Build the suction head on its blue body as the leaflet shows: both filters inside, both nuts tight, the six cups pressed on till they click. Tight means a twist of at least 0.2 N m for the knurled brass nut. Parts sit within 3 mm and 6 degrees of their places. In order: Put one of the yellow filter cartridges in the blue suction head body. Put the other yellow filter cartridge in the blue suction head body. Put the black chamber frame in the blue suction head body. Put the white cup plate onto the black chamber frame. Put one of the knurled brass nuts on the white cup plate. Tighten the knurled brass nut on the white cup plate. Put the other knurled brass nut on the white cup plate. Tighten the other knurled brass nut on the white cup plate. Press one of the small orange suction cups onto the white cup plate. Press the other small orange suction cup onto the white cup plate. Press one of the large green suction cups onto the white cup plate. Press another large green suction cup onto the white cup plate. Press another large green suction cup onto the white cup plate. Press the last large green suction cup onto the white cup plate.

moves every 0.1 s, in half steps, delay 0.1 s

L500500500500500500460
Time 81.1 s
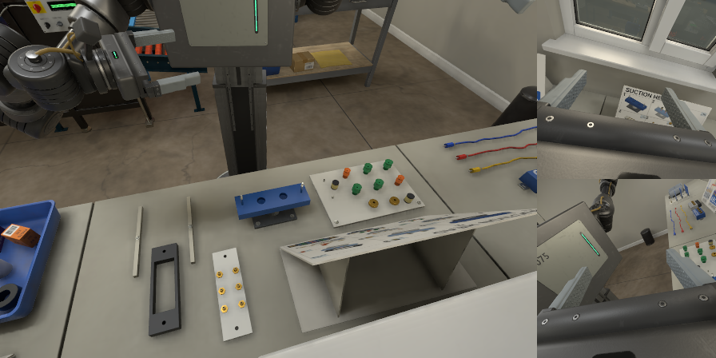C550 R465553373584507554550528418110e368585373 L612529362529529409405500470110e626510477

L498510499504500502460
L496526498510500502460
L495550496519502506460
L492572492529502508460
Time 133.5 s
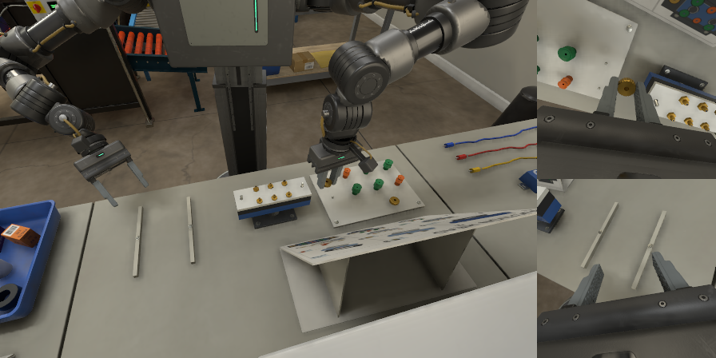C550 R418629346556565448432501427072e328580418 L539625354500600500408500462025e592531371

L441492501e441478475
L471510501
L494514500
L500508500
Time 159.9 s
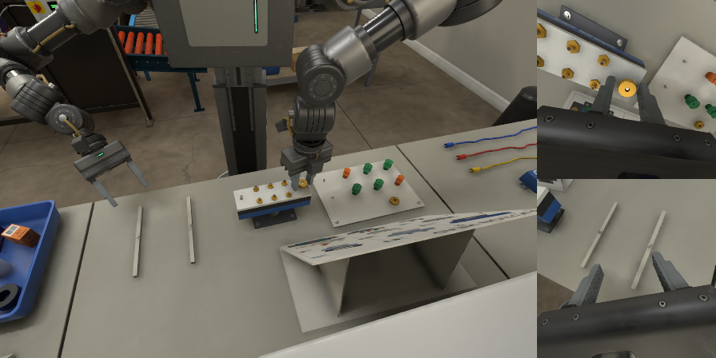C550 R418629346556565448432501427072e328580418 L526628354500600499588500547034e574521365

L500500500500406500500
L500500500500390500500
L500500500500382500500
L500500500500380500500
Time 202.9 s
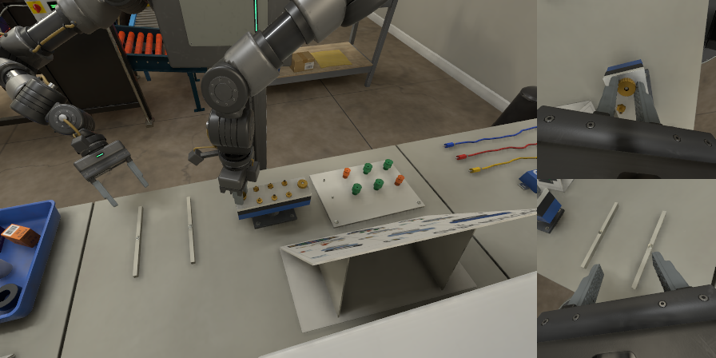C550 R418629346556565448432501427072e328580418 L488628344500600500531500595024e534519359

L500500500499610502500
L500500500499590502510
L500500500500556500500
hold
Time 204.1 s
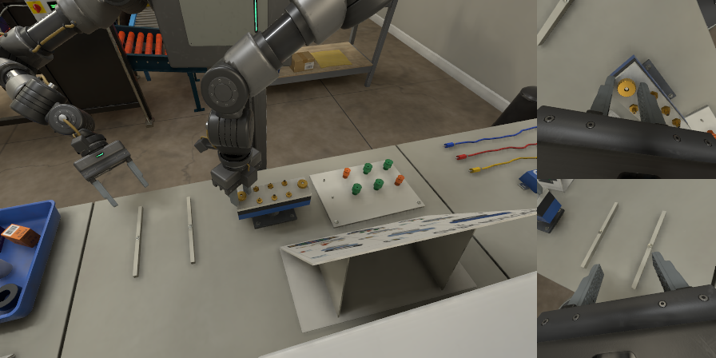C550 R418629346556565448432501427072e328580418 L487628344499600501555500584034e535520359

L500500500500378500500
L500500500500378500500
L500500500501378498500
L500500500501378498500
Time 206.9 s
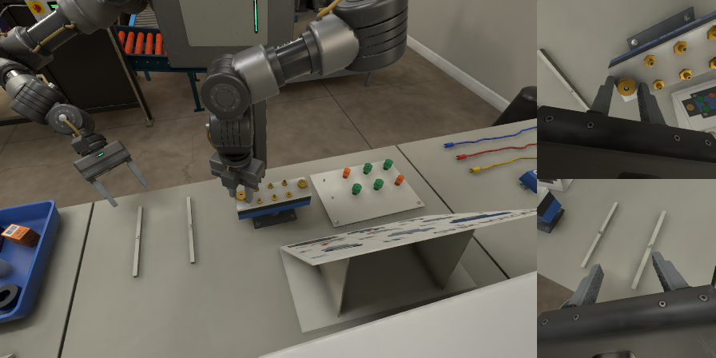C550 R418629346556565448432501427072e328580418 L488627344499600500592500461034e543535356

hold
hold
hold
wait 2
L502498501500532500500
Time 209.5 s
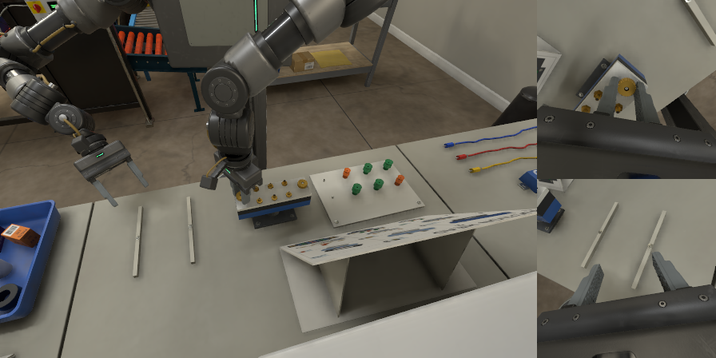C550 R418629346556565448432501427072e328580418 L488628344500600500440500580024e534519359

L500500500499620502500e500500500
L500500500499620502500e500502500
L500500500500618500500e503504499
L500500500500620500500e500500500
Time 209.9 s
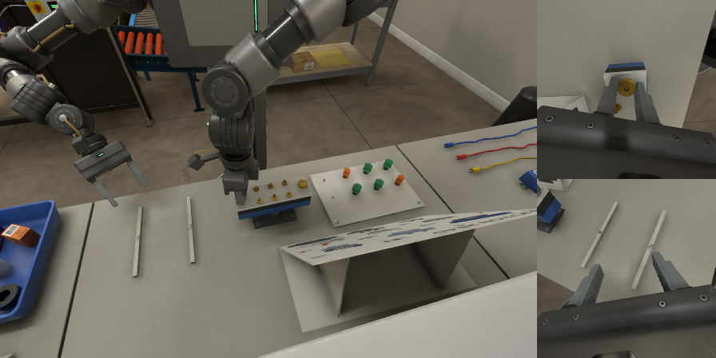C550 R418629346556565448432501427072e328580418 L488628344499600500505500600024e535519359

L500500500500618500500e500502500
L500500500500608500500e500502500
L500500500499590502510
L500500500499556502500
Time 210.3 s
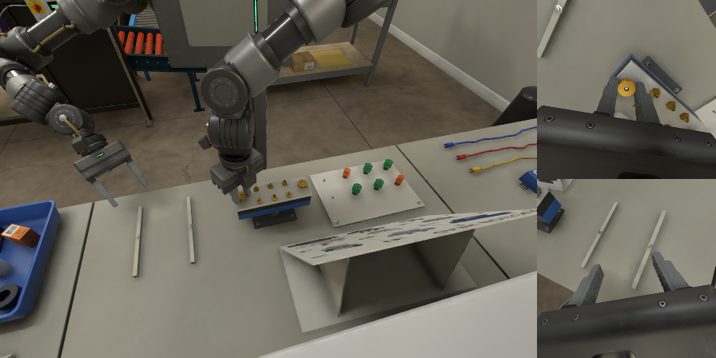C550 R418629346556565448432501427072e328580418 L488628344500600501578500562024e534519359

hold
hold
L499500502500494500500
L500500500500468500500
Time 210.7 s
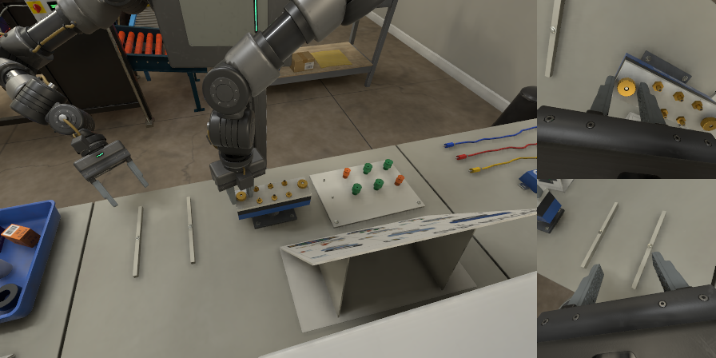C550 R418629346556565448432501427072e328580418 L488628344499600500588501548034e534519359

L500500500500438500500
L500500500500410500500
L500500500500394500500
L502500501501386498500
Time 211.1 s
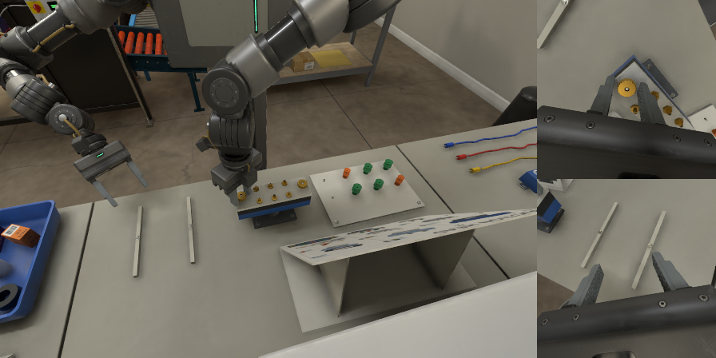C550 R418629346556565448432501427072e328580418 L488628344499600500558501581034e536521359

L500498500501384498500
L500500500500382500500
L500500500500382500500
L502500501500382500500e510522496
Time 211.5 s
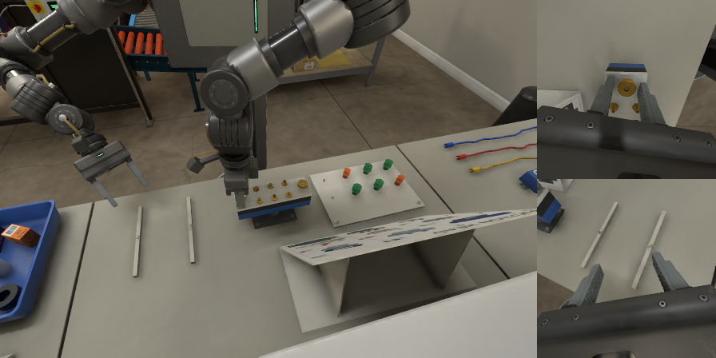C550 R418629346556565448432501427072e328580418 L488628344499600500484500599034e539526357

L500500500500382500500
L499500502500382500500
L500500500500382500500
L500500500502384501500
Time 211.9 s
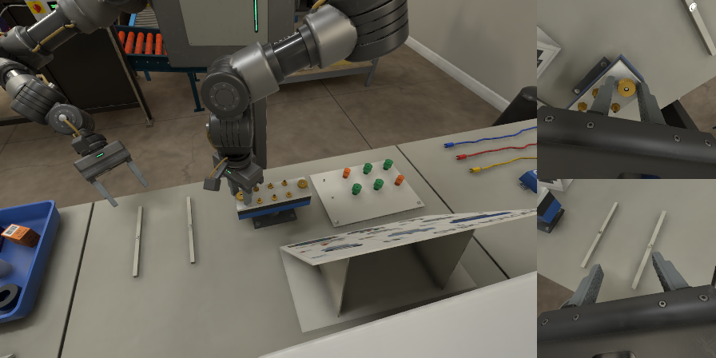C550 R418629346556565448432501427072e328580418 L488628344500600500419500558034e541531357

L501500498500384500500e503512499
L502500501500382500500e500500500
L499500502500382500500e500496500
L499500502502382501500e497492501
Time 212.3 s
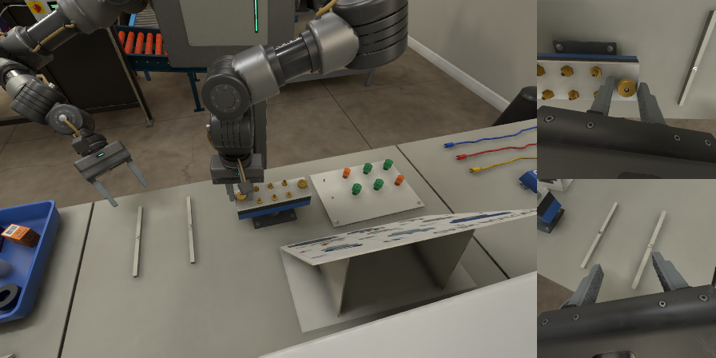C550 R418629345556565448432501427072e328580418 L488628344499600500401499484034e542534356

L500500500502384501500
L501498498501394498500e496496500
L500500500500412500500e496498500
L500500500500446500500
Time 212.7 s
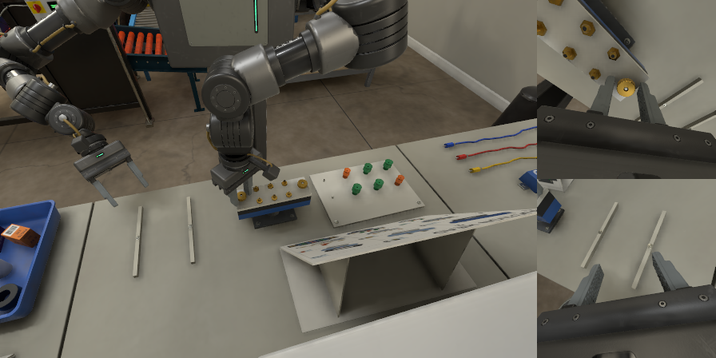C550 R418629346556565448432501427072e328580418 L488628344499600500432500426034e542534356

hold
hold
L502500501500500500466
hold
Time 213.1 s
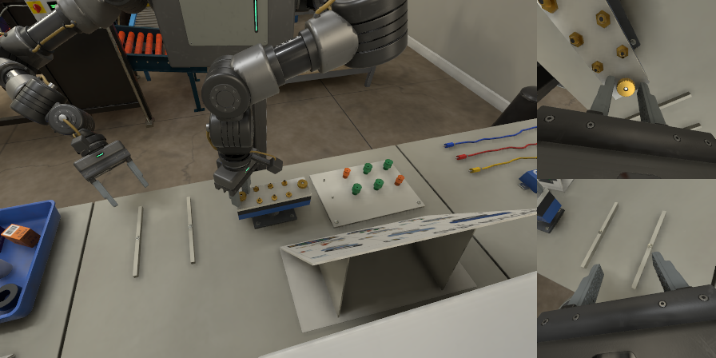C550 R418629346556565448432501427072e328580418 L488628344499600500452500412034e542534356

hold
hold
hold
hold
L500500500500518500500
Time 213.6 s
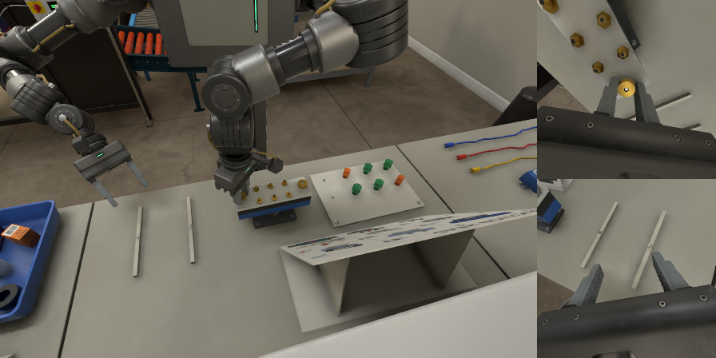C550 R418629346556565448432501427072e328580418 L488628344499600500452500412024e542534356

L500500500500538500500
L500500500500554500500
L500500500500562500500
L499500502500566500500e490482502
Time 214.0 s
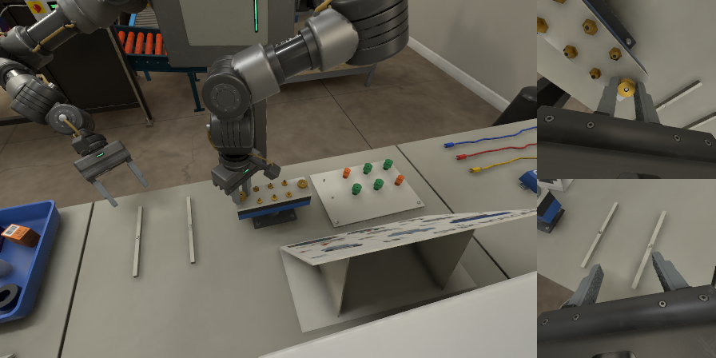C550 R418629346556565448432501427072e328580418 L488628344499600500431499427024e542533356

L499500502500568500500
L499500502500566500500
L499500502500568500500
L499500502500568500500
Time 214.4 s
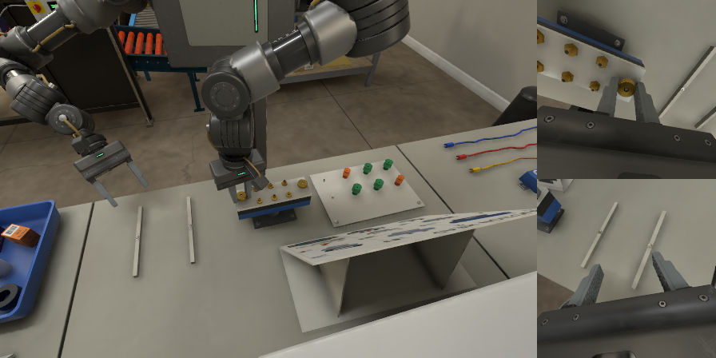C550 R418629345556565448432501427072e328580418 L488628344499600500407499464024e541530357

L500500500500568500500
L500500500500568500500e490478504
L500500500498566499500
L500500500498552499500
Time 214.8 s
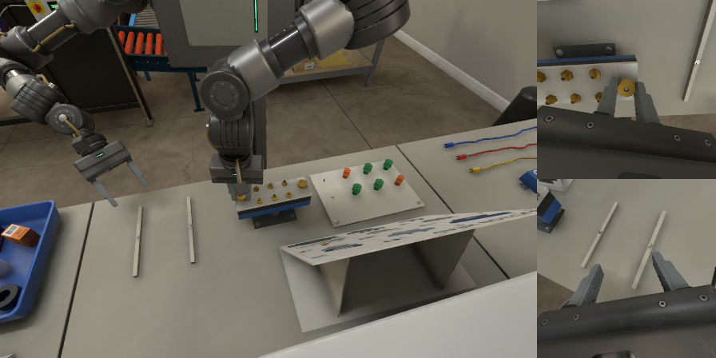C550 R418629346556565448432501427072e328580418 L488628344500600501400500502024e539527357

L500500500500498500500
hold
hold
hold
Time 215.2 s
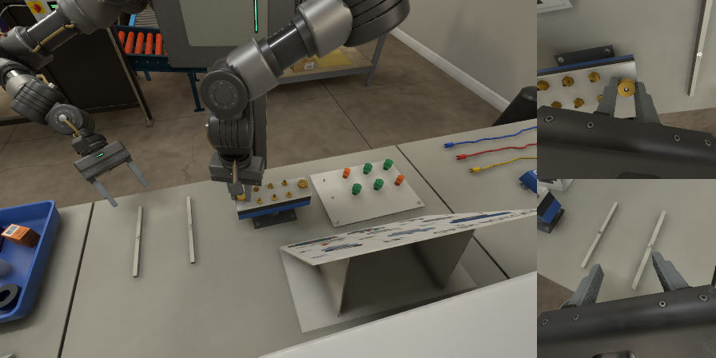C550 R418629345556565448432501427072e328580418 L488628344500600500401500513024e538526358

hold
L500500500500498500510
hold
hold
hold
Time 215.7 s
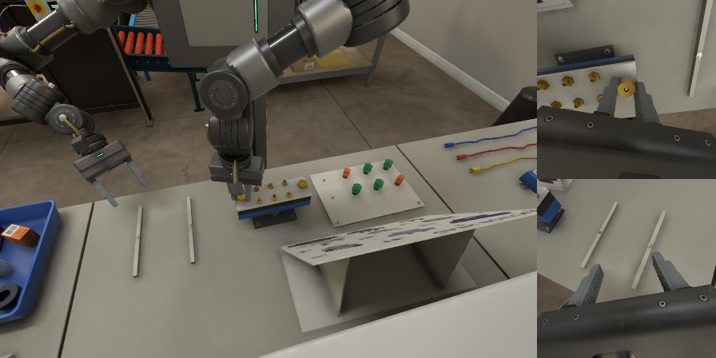C550 R418629346556565448432501427072e328580418 L488628344500600500401500512031e538526357

hold
hold
L507484503500500500496
L519468506
L551458513
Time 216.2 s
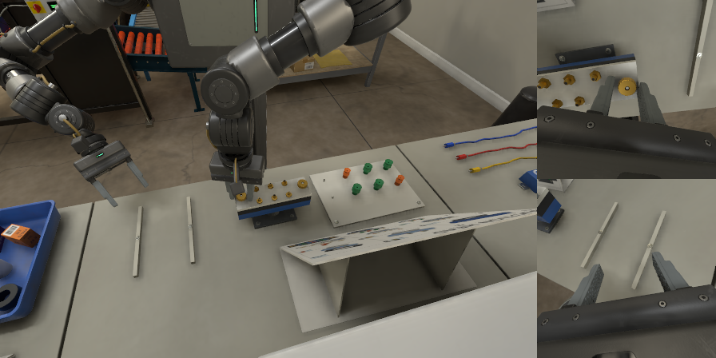C550 R418629345556565448432501427072e328580418 L488626344500600500401500512033e539525358

L586458523
L609464531e603460519
L617470532e608462526
L619474533
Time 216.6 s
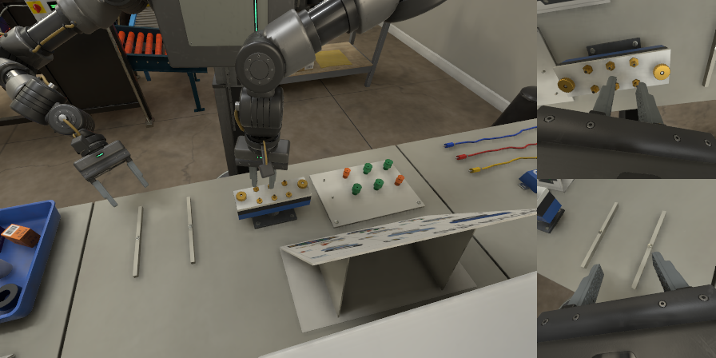C550 R418629346556565448432501427072e328580418 L504619349500600500401500512030e553518360

L618476535
L616480534
L619484533
L619490533e608492558
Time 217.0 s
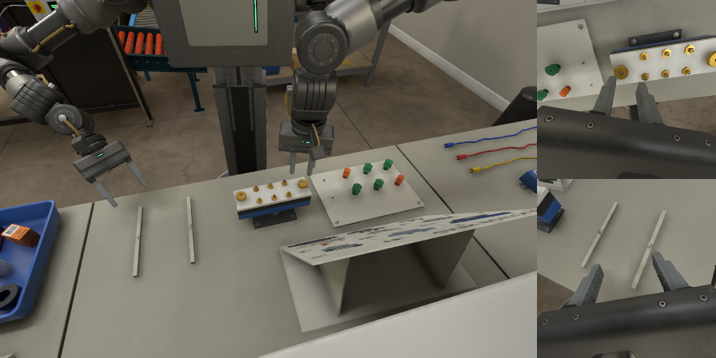C550 R418629346556564448432501427072e328580418 L527615355500600500401500512030e575514367

L619496533498500499500
L615502531484500502500e626524581
L615506527470500505500e638548600
L617514526461500505500
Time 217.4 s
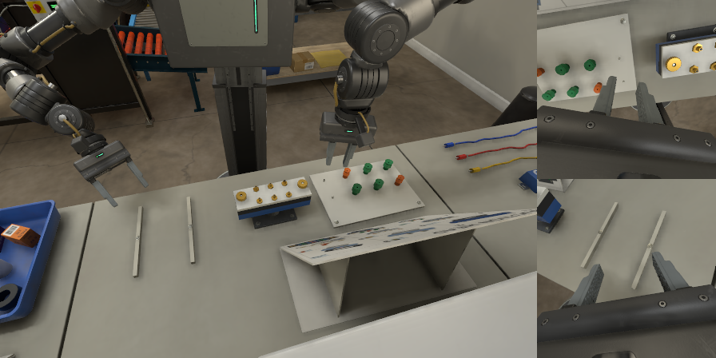C550 R418629345556565448432501427072e328580418 L549614361499600494401499512030e598514380

L618518524459500504500e638582645
L613522521459500504500
L609526520456498505500
L603528519456498505500
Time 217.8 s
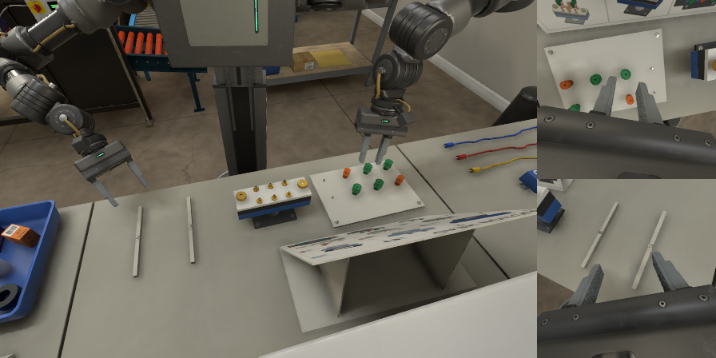C550 R418629346556565448432501427072e328580418 L569617365495595470401499513030e625529408

L595530521456500505500
L584528516458500506500
L577528513458500506500e498542679
L573538511464498504500e490516631
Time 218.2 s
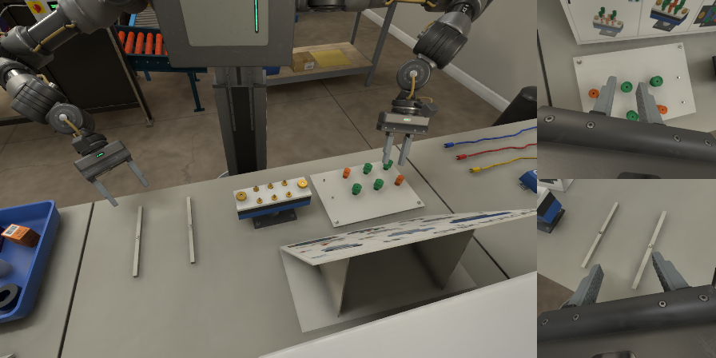C550 R418628346556565448432501427072e328580418 L589623369491581442401498513030e636547449

L573550511469498502500e492496577
L552550507475500503500e498490521
L527542503484502502500e502492486
L504524500e504494476
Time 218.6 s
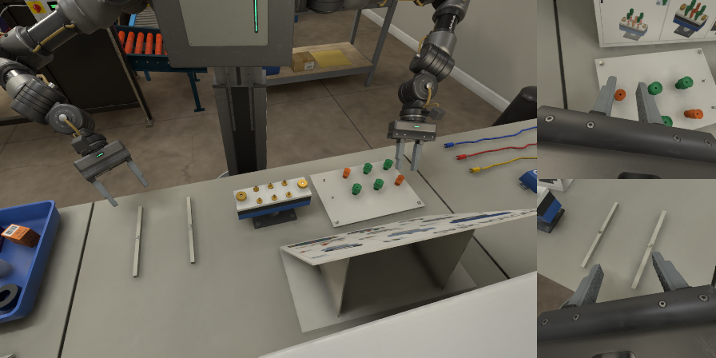C550 R418629346556565448432501427072e328580418 L601631371491570429401499512030e635548466

L498510499497500501500e502496486
Le500500494
hold
hold
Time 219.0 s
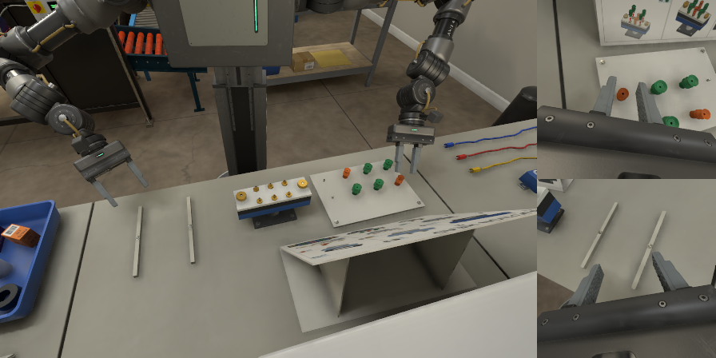C550 R418629345556565448432501427072e328580418 L602634371490567427401499512030e635547464

L499510497498500499500
L499522497
L499532497499502497500
L500536500
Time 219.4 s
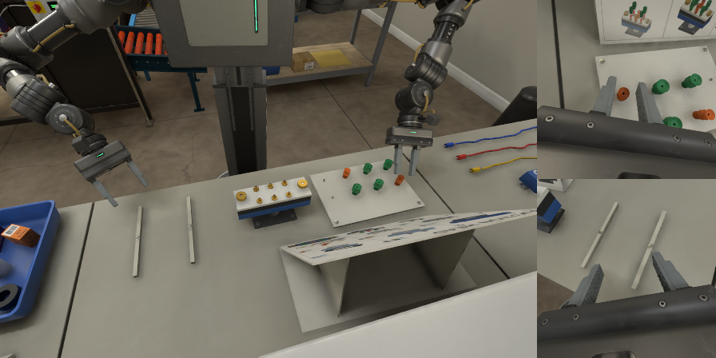C550 R418629346556565448432501427072e328580418 L601637371490567426401500512030e635548461

L500530500
L500520500
L500510500
hold
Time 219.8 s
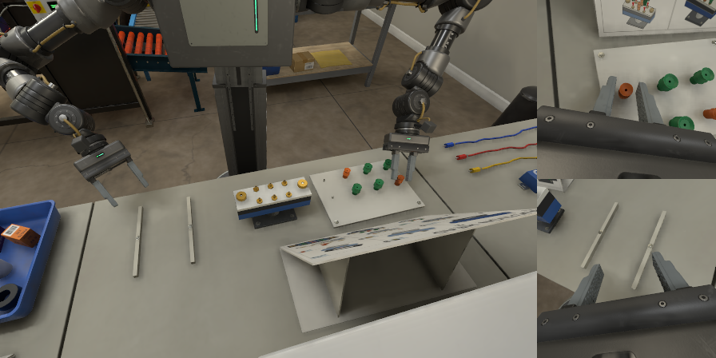C550 R418629346556565448432501427072e328580418 L601642371490567426401500513030e636549456

hold
L500498500500500500470
hold
hold
L500500500
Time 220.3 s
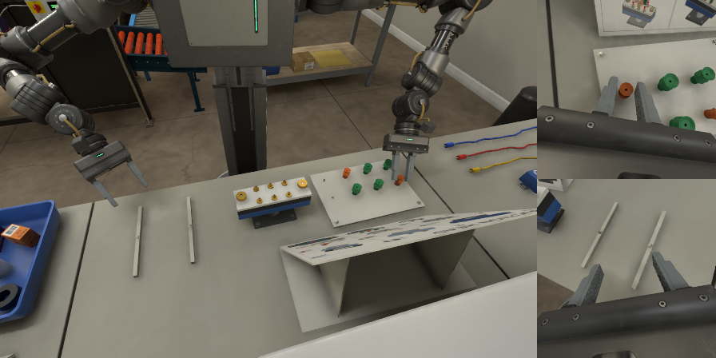C550 R418629346556565448432501427072e328580418 L601642371490567426401500513019e636549455

hold
hold
L497482501
L492462499500502500500
L469448491500510500500e501484524
